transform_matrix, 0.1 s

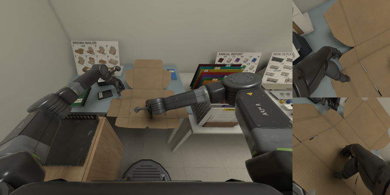R 436 -20 18, -2 0 -100, 98 21 -2, 72, tips 15 3 125, 21 90 125, 4 91 125, -13 91 122, -28 92 108. L 592 189 53, -40 -32 -86, -92 10 39, 85, tips 15 2 125, 21 -97 126, 4 -97 125, -13 -97 122, -28 -98 106. Base. Head 0 49. Camera 70 1 586, 66 0 -75, 0 -100 0
right matrix: -0.211 0.977 -0.021 0.436 0.977 0.211 -0.003 -0.020 0.002 -0.021 -1.000 0.018; gripper: 0.072; thumb: 0.015 0.003 0.125; index: 0.021 0.090 0.125; middle: 0.004 0.091 0.125; ring: -0.013 0.091 0.122; little: -0.028 0.092 0.108
left matrix: 0.039 -0.916 -0.399 0.592 -0.943 0.098 -0.319 0.189 0.332 0.388 -0.860 0.053; gripper: 0.085; thumb: 0.015 0.002 0.125; index: 0.021 -0.097 0.126; middle: 0.004 -0.097 0.125; ring: -0.013 -0.097 0.122; little: -0.028 -0.098 0.106
base: 0.000 0.000 0.000
head: 0.001 0.851

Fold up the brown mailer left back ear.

right matrix: -0.217 0.975 -0.048 0.434 0.976 0.217 -0.006 -0.022 0.004 -0.049 -0.999 0.009; gripper: 0.075; thumb: 0.015 0.004 0.125; index: 0.021 0.091 0.125; middle: 0.005 0.098 0.127
left matrix: -0.002 -0.935 -0.355 0.579 -0.971 0.087 -0.222 0.184 0.238 0.344 -0.908 0.061; gripper: 0.079; thumb: 0.015 -0.003 0.126; index: 0.021 -0.093 0.126; middle: 0.004 -0.097 0.126; ring: -0.013 -0.096 0.122; little: -0.028 -0.099 0.105
